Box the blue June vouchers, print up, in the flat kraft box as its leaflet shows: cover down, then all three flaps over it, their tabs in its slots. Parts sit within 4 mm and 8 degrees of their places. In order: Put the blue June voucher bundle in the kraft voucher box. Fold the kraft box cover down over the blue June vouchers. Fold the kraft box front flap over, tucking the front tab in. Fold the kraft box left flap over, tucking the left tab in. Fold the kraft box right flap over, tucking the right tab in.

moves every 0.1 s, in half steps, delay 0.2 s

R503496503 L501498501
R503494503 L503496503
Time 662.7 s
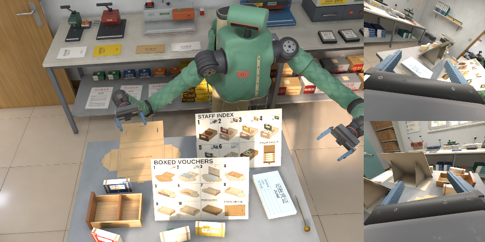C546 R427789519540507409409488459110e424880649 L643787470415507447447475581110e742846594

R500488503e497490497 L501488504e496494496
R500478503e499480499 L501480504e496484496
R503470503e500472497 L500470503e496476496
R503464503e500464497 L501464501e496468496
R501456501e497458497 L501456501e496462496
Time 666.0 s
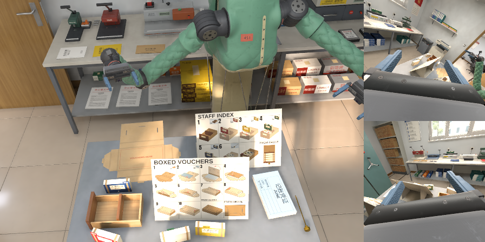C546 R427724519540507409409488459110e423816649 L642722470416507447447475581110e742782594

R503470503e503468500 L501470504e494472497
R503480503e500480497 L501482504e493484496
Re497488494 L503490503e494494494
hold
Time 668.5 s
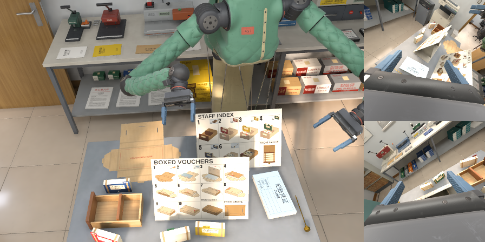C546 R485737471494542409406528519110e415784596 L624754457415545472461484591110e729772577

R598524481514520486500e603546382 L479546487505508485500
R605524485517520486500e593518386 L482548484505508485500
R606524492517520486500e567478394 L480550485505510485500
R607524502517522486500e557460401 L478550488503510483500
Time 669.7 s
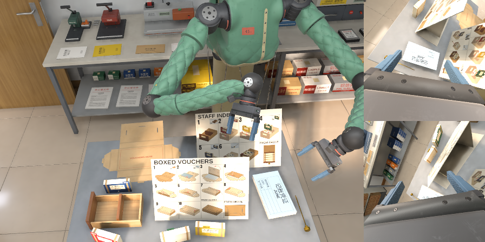C546 R547756466475575438437536569110e453768537 L611787447431572494476486596110e711768560

R590562510517522483500e569482456 L480548485503510483500
R582574510517522483500e559486466 L480548485505510485500
R571586510519522485500e547482471 L479550487505510485500
R554594510519522485500e532478478 L480548485503508483500
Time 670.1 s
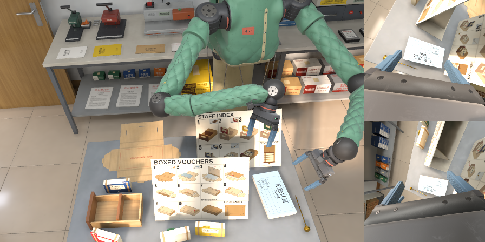C546 R566766468473584453453532583110e465756525 L606798443439579501482485597110e701766553

R539602509517522483500e524494488 L482550487503510483500
R524602508514518486500e518528502 L483548488502510484500
R514608506512514489500e517554512 L486554491503510483500
R507612504509510492500e512562516 L489556494503508486500
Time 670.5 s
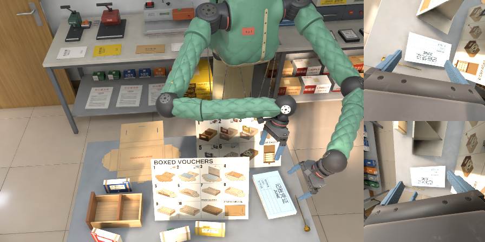C546 R578787469476592469472524593110e471752521 L602810439449586508487483598110e690764547

R504606501e512554516 L492552494503506489500
R504606501e514550514 L496556499502504493500
R504606501e515550516 L499554504
R501598501e518546513 L501552507
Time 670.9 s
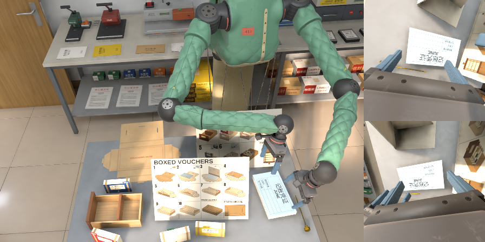C546 R580812469479595477481519596110e473763524 L599822437459590514492481598110e680764543

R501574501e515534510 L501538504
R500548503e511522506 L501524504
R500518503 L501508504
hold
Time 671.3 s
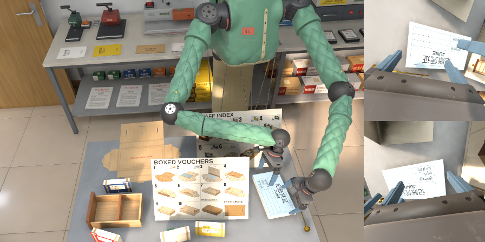C546 R581833469479595477480519596110e474771527 L598834437460591514492481598110e676768544

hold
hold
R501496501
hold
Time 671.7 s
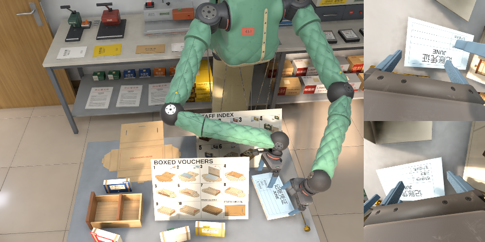C546 R580835469479595476480520596110e474772528 L598835437460591514492482598110e676768544

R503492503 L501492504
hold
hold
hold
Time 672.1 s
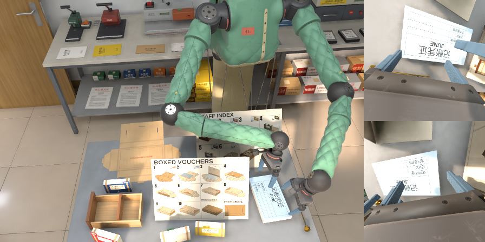C546 R581835469479595476480520596110e474772528 L598835437460591514492482598110e676768544

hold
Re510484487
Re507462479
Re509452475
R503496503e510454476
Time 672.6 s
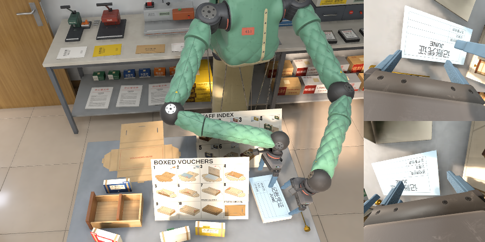C546 R581835469479595476480520596110e474770527 L598835438460591514492482598110e676768544

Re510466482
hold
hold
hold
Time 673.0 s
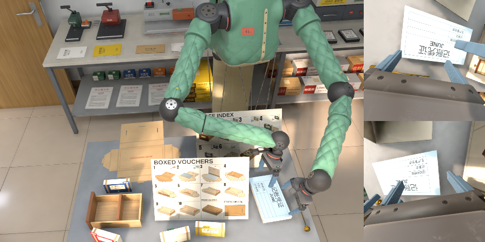C546 R581835469479595476480520596110e474760522 L598835438460591514492482598110e676768544

R497498500 L499496501
R479500487500504500500 L478498488500504500500
R464504477501506499500 L457504475500506497500
R471518481 L462516481
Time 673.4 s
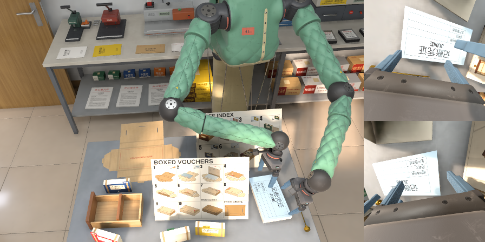C546 R580835469479595476480520596110e474760522 L598835437460591514493482598110e676768544

R487530493e513512499 L489530497500502500500
R501534499 L504534507
R507524499 L505526509
R506516497 L501512510
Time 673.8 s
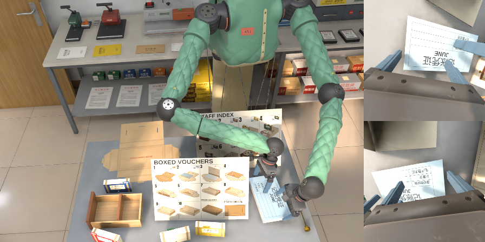C546 R575840465480595478483519597110e471760524 L592840434461591516495481598110e664767541

R502504493 L498504513
R502498493 L498498513
R503496494 L498496513
R504490493 L497490511
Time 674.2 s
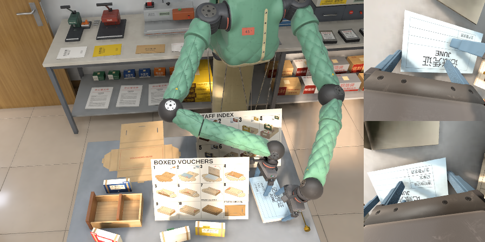C546 R575844464479595478483519597110e473762524 L592843435461591515495481598110e664769542

R504480493 L497482511
R504462493 L497466511
R504450496 L496454513
R504460496 L494464511
